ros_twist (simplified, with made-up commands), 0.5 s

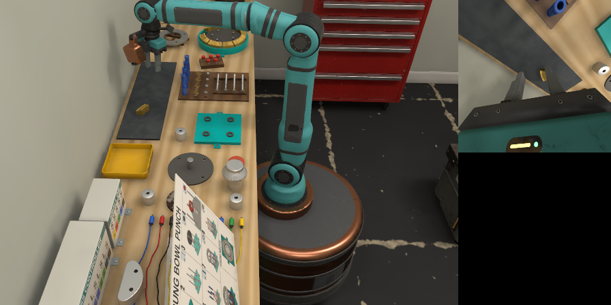R 619 17 161, 2 6 -100, -94 34 0, 41. Camera -96 1352 1061, 22 -71 -67, -95 -30 1

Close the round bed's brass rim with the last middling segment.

twist: {linear: {x: 0.025, y: 0.147, z: -0.154}, angular: {x: 0.00, y: 0.00, z: 0.18}}
gripper: {position: 0.041}
